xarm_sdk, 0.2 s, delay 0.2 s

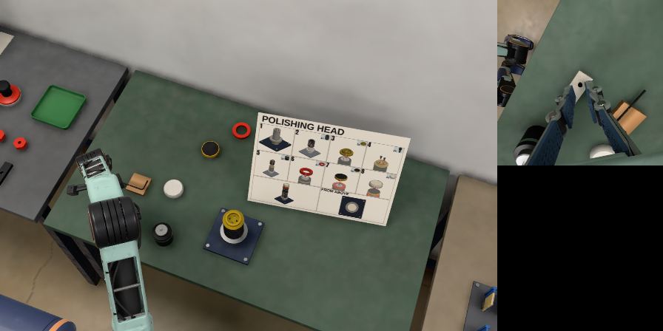R 455 235 52, 0 0 -100, 77 63 0, 20. Base. Camera -153 -289 1614, 47 10 -88, 20 -98 0
arm.set_servo_cartesian([454.9, 235.0, 52.0, 179.8, -0.2, 129.2])
arm.set_gripper_position(122)
base.move(0.0, 0.0, 0.0)

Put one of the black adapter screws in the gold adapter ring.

arm.set_servo_cartesian([454.6, 235.3, 47.4, 179.6, -0.2, 129.4])
